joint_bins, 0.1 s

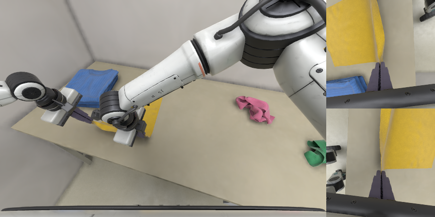R joints 109 -14 -118 93 -85 65 30, 386 91 913, 25 -7 -97, 93 -27 26, 2. L joints 88 74 -100 113 78 -65 -65, 459 342 913, 25 -7 -97, -93 27 -26, 3. Torso joints 404. Base. Head 0 50. Camera 147 0 1368, 64 0 -77, 0 -100 0

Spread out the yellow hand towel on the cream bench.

120 127 128 128 121 130 133 0 124 130 125 130 125 131 129 0 128 128 128 128 128 128
